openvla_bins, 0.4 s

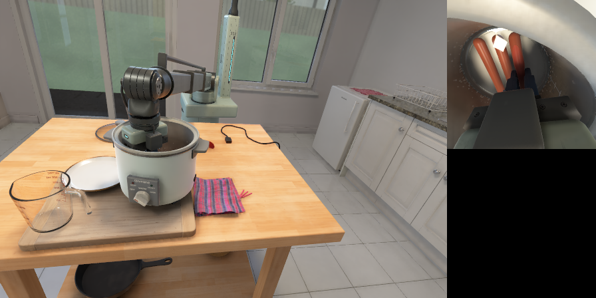R -197 51 606, -11 87 47, -66 29 -69, 16. Camera 1343, 11 -87 -48

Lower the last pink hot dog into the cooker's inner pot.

127 131 130 128 128 128 39
